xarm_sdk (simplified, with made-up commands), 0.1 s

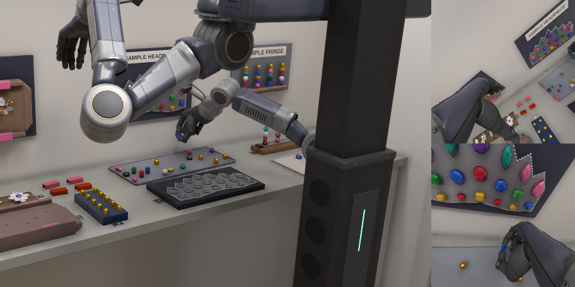R 505 49 879, 17 37 -91, 95 -32 5, 2, tips 18 34 106, 19 57 108, 7 44 67, -10 40 60, -21 39 54. L 355 402 1149, 0 0 -100, -100 0 0, 96, tips 15 12 123, 21 -106 124, 4 -106 125, -13 -107 122, -28 -104 102. Base. Camera -941 947 1434, 77 -55 -31, -57 -82 6
right.set_servo_cartesian([504.9, 49.0, 878.9, 177.1, -24.1, 72.7])
right.set_gripper_position(15)
right.move_thumb(17.9, 33.7, 106.1)
right.move_index(19.0, 57.1, 108.2)
right.move_middle(6.8, 43.8, 66.9)
right.move_ring(-9.8, 40.0, 59.6)
right.move_little(-21.1, 39.4, 54.4)
left.set_servo_cartesian([354.5, 401.9, 1148.6, 179.8, -0.2, -90.0])
left.set_gripper_position(850)
left.move_thumb(15.0, 12.0, 123.1)
left.move_index(21.1, -105.6, 124.2)
left.move_middle(4.0, -106.2, 125.3)
left.move_ring(-12.6, -106.9, 121.5)
left.move_little(-28.2, -104.4, 102.2)
base.move(0.0, 0.0, 0.0)

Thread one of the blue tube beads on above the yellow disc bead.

right.set_servo_cartesian([497.2, -1.1, 896.4, 177.2, -24.0, 83.7])
right.set_gripper_position(1)
right.move_thumb(18.0, 35.7, 104.9)
right.move_index(19.4, 53.0, 106.0)
right.move_middle(6.8, 43.8, 64.7)
right.move_ring(-9.9, 40.2, 58.8)
right.move_little(-21.0, 40.4, 52.9)
left.set_servo_cartesian([354.6, 401.6, 1148.8, 179.8, -0.1, -90.0])
